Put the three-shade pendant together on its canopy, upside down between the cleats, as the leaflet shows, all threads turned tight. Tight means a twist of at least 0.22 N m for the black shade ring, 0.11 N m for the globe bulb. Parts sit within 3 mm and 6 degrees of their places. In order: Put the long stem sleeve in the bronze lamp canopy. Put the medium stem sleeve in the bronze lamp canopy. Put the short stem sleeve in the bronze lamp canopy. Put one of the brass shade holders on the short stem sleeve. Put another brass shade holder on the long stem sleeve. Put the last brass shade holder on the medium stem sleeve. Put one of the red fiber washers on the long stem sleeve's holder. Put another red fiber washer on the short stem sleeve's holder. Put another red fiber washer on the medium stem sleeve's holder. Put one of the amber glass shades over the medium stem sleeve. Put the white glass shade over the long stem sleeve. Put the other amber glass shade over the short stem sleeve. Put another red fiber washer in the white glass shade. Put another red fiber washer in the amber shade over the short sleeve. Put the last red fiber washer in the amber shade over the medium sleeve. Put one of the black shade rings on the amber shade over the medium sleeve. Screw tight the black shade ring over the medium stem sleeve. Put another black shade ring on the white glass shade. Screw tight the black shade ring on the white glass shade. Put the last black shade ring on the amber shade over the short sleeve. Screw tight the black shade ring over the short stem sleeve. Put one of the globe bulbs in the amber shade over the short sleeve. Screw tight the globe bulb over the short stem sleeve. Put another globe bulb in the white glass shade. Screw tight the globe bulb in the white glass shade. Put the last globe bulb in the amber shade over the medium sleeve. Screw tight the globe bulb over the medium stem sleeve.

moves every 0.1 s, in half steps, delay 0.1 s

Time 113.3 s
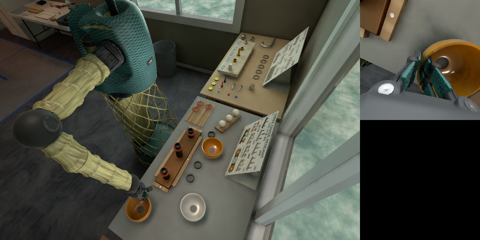C552 R417772320499600501474500403010e385598325

R498498498498500500500
hold
R502484502
R503462506e499466510
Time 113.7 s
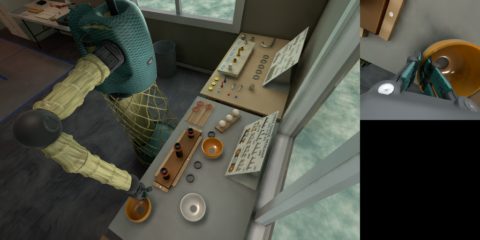C552 R417772320500600501474501403010e385598325

R512436517e502440518
R525410535e513420527
R537396552e519408534
R546394563500500500500
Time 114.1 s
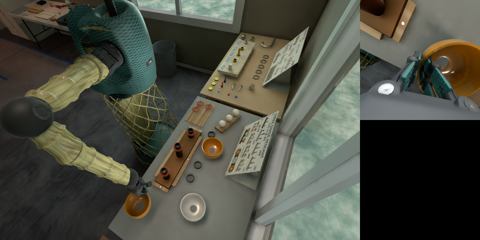C552 R420758324500600500474500403009e386586329

R549400569
R553404576502500500500e506430537
R558414580e503440534
R562426585502498500500e509454529
